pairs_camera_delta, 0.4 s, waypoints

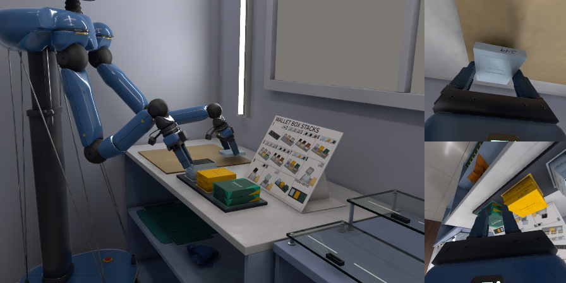R -90 79 1445, 47 88 11, 17 -21 96, 32. L 94 43 1952, 39 84 38, -44 -19 88, 82. Base. Camera 513, 1 -98 -21

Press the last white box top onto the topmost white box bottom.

R: position x=+0 y=+0 z=+0 | L: position x=-56 y=-31 z=-133 rotation rx=+1.8 ry=-1.1 rz=+3.3 grip=-5 | base forward=+0 left=+0 turn_left=+0.0
